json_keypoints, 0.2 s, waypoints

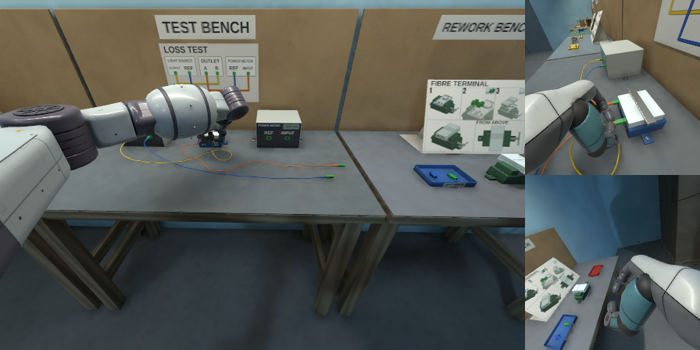R 758 -402 284, 70 33 -64, 43 -91 0, 9, tips 24 37 133, 26 79 135, 9 54 92. L 857 619 46, 40 19 -90, 50 -86 4, 0, tips 24 -47 133, 27 -68 136, 9 -56 79. Base. Camera 254 43 446, 71 40 -58, 49 -87 0
{"right": {"points": [674.5, -441.2, 360.5, 752.1, -388.9, 284.0, 764.4, -415.1, 284.1], "thumb": [23.8, 37.2, 133.5], "index": [26.3, 79.1, 135.1], "middle": [8.5, 54.0, 92.5]}, "left": {"points": [809.5, 596.0, 153.4, 862.2, 610.7, 46.1, 852.1, 628.0, 45.4], "thumb": [23.9, -47.4, 133.2], "index": [27.3, -67.8, 135.8], "middle": [8.7, -55.5, 79.0]}, "base": [0.0, 0.0, 0.000]}

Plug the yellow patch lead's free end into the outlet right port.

{"right": {"points": [674.8, -441.1, 360.4, 752.3, -388.7, 283.8, 764.7, -415.1, 283.9], "thumb": [23.9, 36.8, 133.5], "middle": [8.5, 53.8, 92.1]}, "left": {"points": [813.9, 598.5, 153.4, 866.6, 613.2, 46.1, 856.5, 630.5, 45.4], "thumb": [25.0, -54.4, 130.2], "index": [28.6, -60.8, 131.8], "middle": [8.7, -55.5, 78.9]}, "base": [0.0, 0.1, 0.000]}
